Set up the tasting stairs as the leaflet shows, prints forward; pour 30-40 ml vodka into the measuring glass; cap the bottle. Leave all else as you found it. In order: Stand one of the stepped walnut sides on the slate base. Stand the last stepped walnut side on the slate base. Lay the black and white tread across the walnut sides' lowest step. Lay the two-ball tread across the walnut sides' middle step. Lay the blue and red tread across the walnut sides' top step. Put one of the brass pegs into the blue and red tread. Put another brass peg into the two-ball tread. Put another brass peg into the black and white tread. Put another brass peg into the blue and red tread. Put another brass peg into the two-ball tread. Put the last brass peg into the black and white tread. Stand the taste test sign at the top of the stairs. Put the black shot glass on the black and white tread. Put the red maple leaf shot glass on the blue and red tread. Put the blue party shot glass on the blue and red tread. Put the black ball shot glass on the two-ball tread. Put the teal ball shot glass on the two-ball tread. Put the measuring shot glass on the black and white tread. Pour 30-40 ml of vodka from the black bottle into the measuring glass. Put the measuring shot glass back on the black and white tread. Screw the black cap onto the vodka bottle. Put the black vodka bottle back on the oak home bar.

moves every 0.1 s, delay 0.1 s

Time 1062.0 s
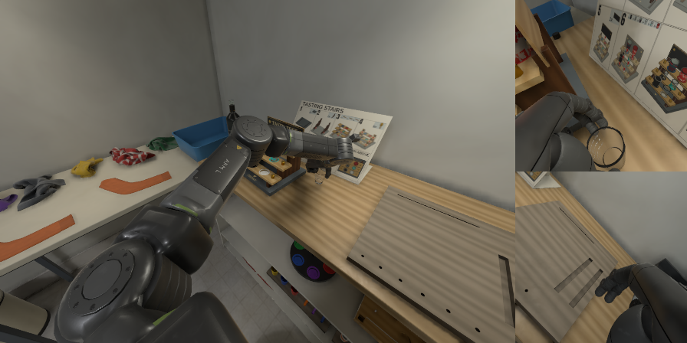C537 R621571241504600508550491586062t514509624i524585626m506585625r490540566l479539560e608550141 L563615399528594519556500417049t515485625i523421625m506421625r490460566l478461560e492548343 E546534

Lt500496500i500505500m500504500
Lt500501500i500499500m500504500
Li500499500m500504500
Lt500497500i500502500m501500500
Lt501490498i500505499m500502499r500500499l501499499
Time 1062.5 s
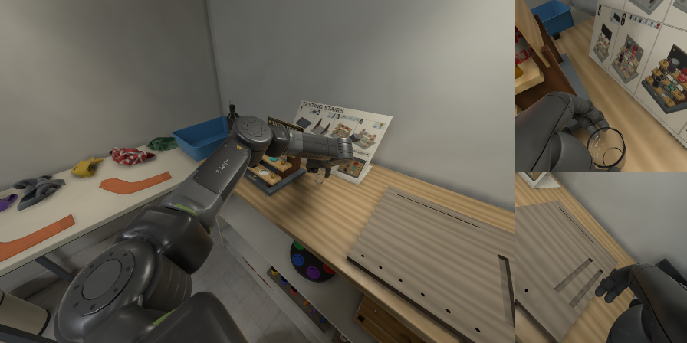C537 R621571241504600508550491586062t514509624i524585626m506585625r490540566l479539560e608550141 L563615399528594519556500417044t515484625i524424626m506426625r490460566l478461560e492548343 E546534

Lt501484498i499508499m500504499r500500497l501500497
L499497500t501484497i499508499m499506498
L499489500i499509499m500507499r500500497l501500497
L499479500m500507498r500500497l501499497
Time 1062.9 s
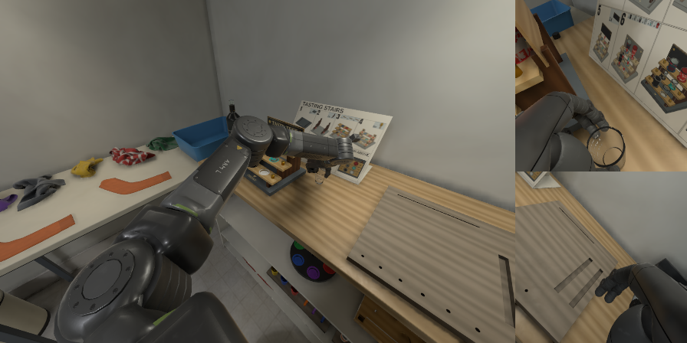C537 R621571241504600508550491586062t514509624i524585626m506585625r490540566l479539560e608550141 L563615399528594519556500417041t515481624i524424625m506426625r490460564l479461557e492548343 E546534

Re500500501 L498467500e497482498
L498458499r500500497l500500498e497477497
L499449500r500499497l500500498
L499445500
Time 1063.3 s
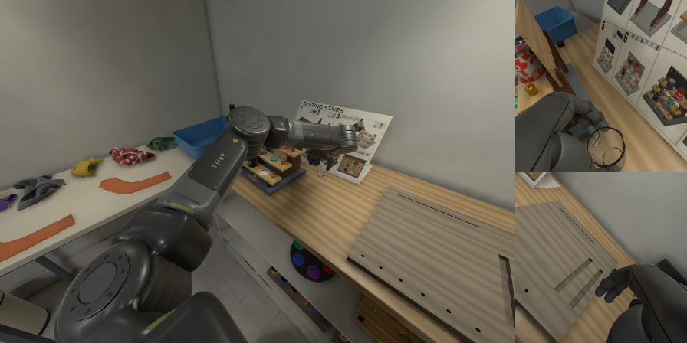C537 R621571241504600508550491586062t514509624i524585626m506585625r490540566l479539560e608550141 L563603399528594519556500417040t515481624i524425626m506427625r490460561l479460555e490542343 E546534

L497443500
L494444500500499500500r500499498l500499498e497475493
L483448500500497500500
L471456500500495500500
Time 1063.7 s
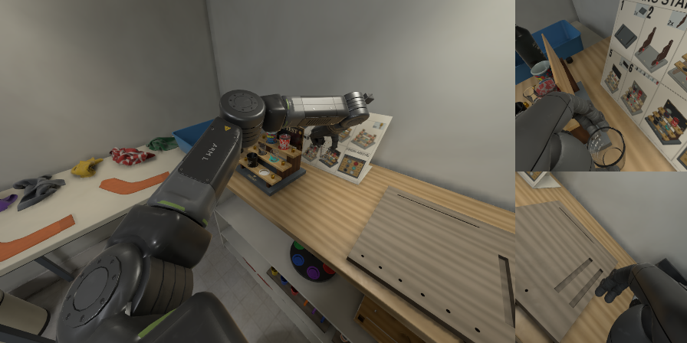C537 R621571241504600508550491586062t514509624i524585626m506585625r490540566l479539560e608550141 L562580399528594519557500418040t515481624i524425626m506427625r490459558l479460553e488532341 E546534

L456471502500493500500r500499499l500499499
L447486503500491500500
L443496503500490500500e455496506
L443499503500490500500e456497504
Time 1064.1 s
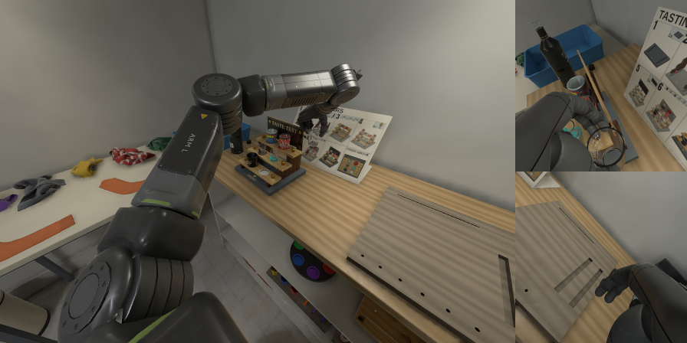C537 R621571241504600508550491586062t514509624i524585626m506585625r490540566l479539560e608550141 L546568399526594522564500423040t515481624i524425626m506427625r490458556l478459551e475526342 E546534

L443499502500491500500e456501503
L443500502500490500500e457503501
L444502502499490500500
L446506502499491500500
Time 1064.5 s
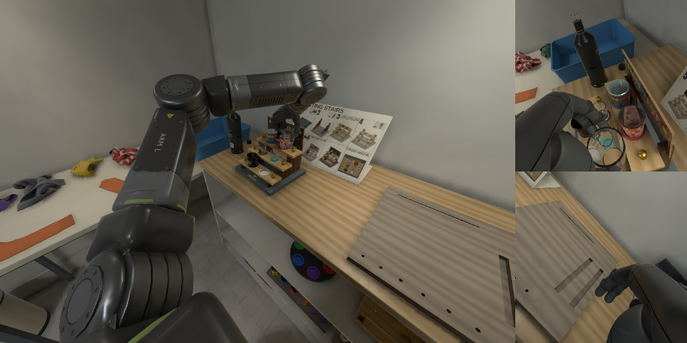C537 R621571241504600508550491586062t514509624i524585626m506585625r490540566l479539560e608550141 L523568400523594526574500433040t515481624i524425626m506427625r490458556l478458551e457526343 E546534

L454520502500492501500
L464535501500493501500
L480547501e485518502
L493551501e494515503
